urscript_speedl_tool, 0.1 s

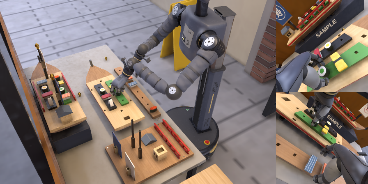R -64 1144 1414, 0 100 0, -88 0 -48, 68, tips 15 5 125, 24 88 126, 7 88 125, -10 40 66, -21 39 60. L -142 1119 1243, 0 100 0, 87 0 49, 40, tips 15 -19 125, 24 -74 126, 6 -74 125, -10 -42 57, -22 -41 51. Base. Camera 1205, -1 67 74, 100 1 0

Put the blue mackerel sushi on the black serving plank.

speedl(in_tool([0.049, 0.004, 0.043, 0.00, 0.00, 0.00]), a=5) # right
rq_move(73) # right
set_thumb([0.000, 0.000, 0.000]) # right
set_index([0.000, 0.000, 0.000]) # right
set_middle([0.000, 0.000, 0.000]) # right
set_ring([0.000, 0.000, 0.000]) # right
set_little([0.000, 0.000, 0.000]) # right
speedl(in_tool([-0.015, 0.012, -0.104, 0.00, 0.00, 0.00]), a=5) # left
rq_move(147) # left
set_thumb([0.000, 0.000, 0.000]) # left
set_index([0.000, 0.000, 0.000]) # left
set_middle([0.000, 0.000, 0.000]) # left
set_ring([0.000, 0.000, 0.000]) # left
set_little([0.000, 0.000, 0.000]) # left
set_base([0.000, 0.000, 0.00])
